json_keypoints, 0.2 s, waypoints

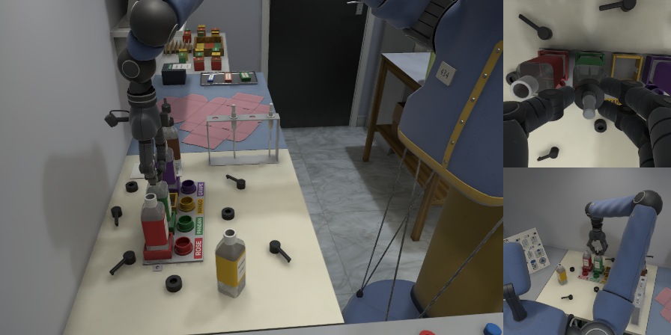R 873 -115 192, 1 2 -100, -19 -98 -3, 26, tips 0 -25 176, 15 24 177, -15 24 178. Base. Camera 848 684 710, -22 -80 -55, -96 26 0
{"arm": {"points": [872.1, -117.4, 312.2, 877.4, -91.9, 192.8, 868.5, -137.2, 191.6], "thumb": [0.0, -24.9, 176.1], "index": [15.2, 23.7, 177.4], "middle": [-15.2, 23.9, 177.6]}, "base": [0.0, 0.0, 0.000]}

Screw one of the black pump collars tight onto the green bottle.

{"arm": {"points": [871.3, -117.7, 311.6, 882.9, -103.1, 192.0, 863.7, -127.6, 191.2], "thumb": [0.0, -15.9, 173.1], "index": [15.2, 17.9, 176.1], "middle": [-15.2, 16.9, 175.6]}}
